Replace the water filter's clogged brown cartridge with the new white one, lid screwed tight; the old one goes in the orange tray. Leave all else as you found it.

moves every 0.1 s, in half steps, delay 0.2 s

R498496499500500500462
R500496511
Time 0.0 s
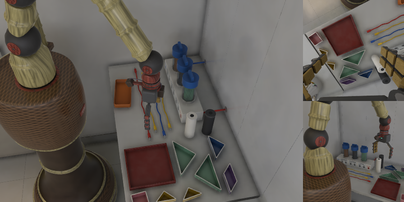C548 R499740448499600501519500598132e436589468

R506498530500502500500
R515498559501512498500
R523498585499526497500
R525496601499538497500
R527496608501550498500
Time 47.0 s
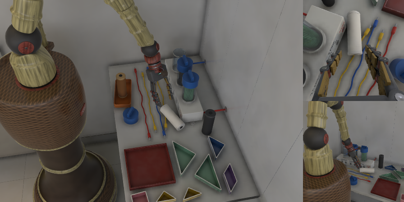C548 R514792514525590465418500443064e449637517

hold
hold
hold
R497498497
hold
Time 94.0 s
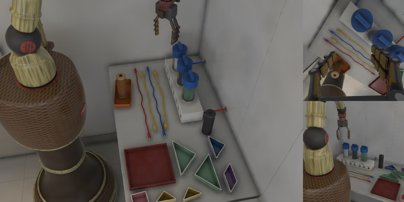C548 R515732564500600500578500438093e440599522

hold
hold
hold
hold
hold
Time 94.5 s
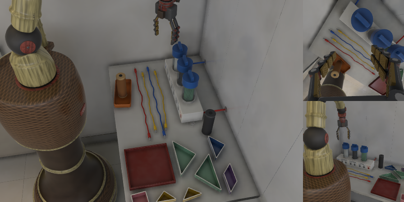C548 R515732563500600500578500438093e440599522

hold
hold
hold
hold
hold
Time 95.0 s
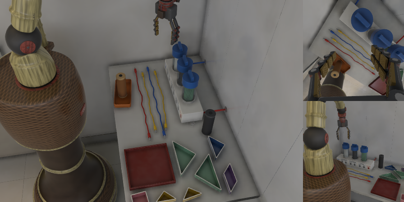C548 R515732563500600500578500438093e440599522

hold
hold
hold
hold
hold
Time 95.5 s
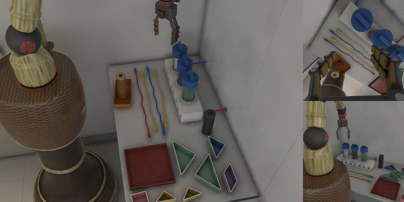C548 R515732563500600500578500438093e440599522

done
